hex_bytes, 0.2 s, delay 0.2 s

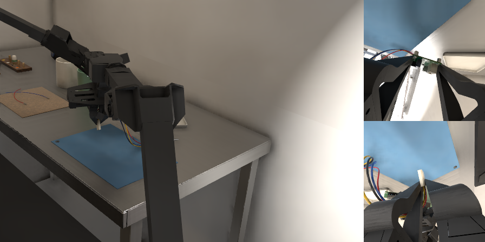R -172 434 938, -18 87 47, -92 2 -39, 5. L -115 464 1057, 68 67 -30, 38 3 93, 39. Camera 520, 4 41 91, 100 -9 0

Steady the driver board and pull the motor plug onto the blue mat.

82E7D282E91685F9ABFF57479888D26ED8247107C8
